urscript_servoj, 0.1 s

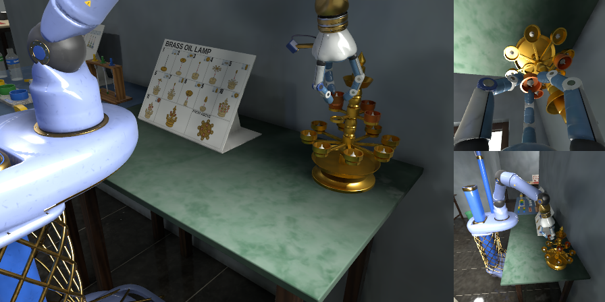R joints 70 42 28 76 -15 55 -24, 441 -460 238, 20 -8 -98, 92 -33 22, 29, tips 0 -20 146, 21 12 146, -20 12 146. Torso joints 588. Base. Camera -359 -763 500, 71 55 -44, 61 -79 0
servoj([1.2219, 0.7297, 0.4850, 1.3222, -0.2556, 0.9640, -0.4118])
rq_move(203)
set_thumb([0.000, -0.020, 0.146])
set_index([0.021, 0.012, 0.146])
set_middle([-0.020, 0.012, 0.146])
set_torso([0.588])
set_base([0.000, 0.000, 0.0000])

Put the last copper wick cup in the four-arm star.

servoj([1.1970, 0.7699, 0.4715, 1.2977, -0.2669, 0.9393, -0.4012])
rq_move(229)
set_thumb([0.000, -0.008, 0.140])
set_index([0.002, 0.003, 0.137])
set_middle([-0.001, 0.003, 0.137])
